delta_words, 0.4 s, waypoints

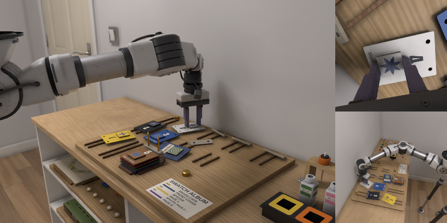R 84 406 1066, 0 100 -1, -94 0 -34, 37. Base. Camera 448, -1 32 95, 100 2 0

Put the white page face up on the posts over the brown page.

R left 3 up 21 near 5 ccw 3 close 37 B500500500
